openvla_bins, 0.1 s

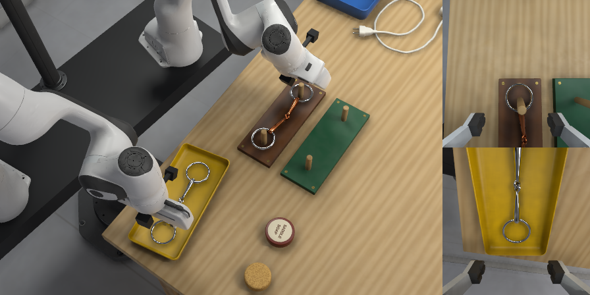R -159 170 1435, 7 50 86, 90 34 -27, 80. L 219 -210 1613, 32 16 93, 80 48 -35, 80. Camera 1418, -7 -50 -86

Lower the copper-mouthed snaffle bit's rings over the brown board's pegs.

128 128 128 128 128 128 255 121 119 124 128 128 128 254
